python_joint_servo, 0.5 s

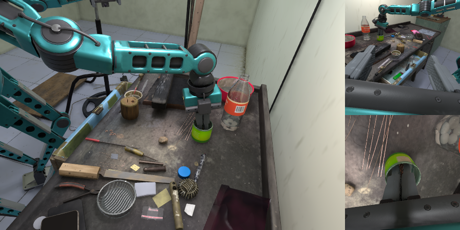R joints 58 41 -42 35 -127 75 -79, 573 -516 46, 15 -9 -98, 90 -40 18, 7. L joints 41 30 -25 74 125 -87 99, 491 113 247, -15 -99 -7, -99 16 -7, 94. Torso joints 134. Camera 241 -877 466, 41 66 -63, 87 -48 7
right.servo_j([1.020, 0.708, -0.740, 0.615, -2.213, 1.306, -1.381])
right.gripper.move(0.007)
left.servo_j([0.708, 0.523, -0.441, 1.287, 2.177, -1.520, 1.732])
left.gripper.move(0.094)
torso.move(0.134)

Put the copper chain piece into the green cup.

right.servo_j([1.031, 0.700, -0.744, 0.597, -2.217, 1.310, -1.387])
right.gripper.move(0.022)
